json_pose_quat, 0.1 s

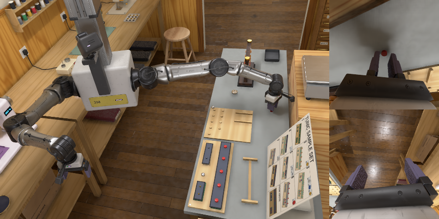R 576 -71 237, 0 0 -100, 0 -100 0, 94. L 62 914 37, 0 0 -100, 70 -72 0, 24. Base. Camera 1348 426 1243, -74 -8 -66, 1 99 -12
{"right": {"position": [0.576, -0.071, 0.237], "rotation": [0.000, -1.000, 0.000, 0.000], "gripper": 0.094}, "left": {"position": [0.062, 0.914, 0.037], "rotation": [0.001, 0.927, 0.375, 0.000], "gripper": 0.024}, "base": [0.000, 0.000, 0.000]}

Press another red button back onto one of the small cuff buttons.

{"left": {"position": [0.062, 0.914, 0.027], "rotation": [0.001, 0.927, 0.375, -0.001]}}
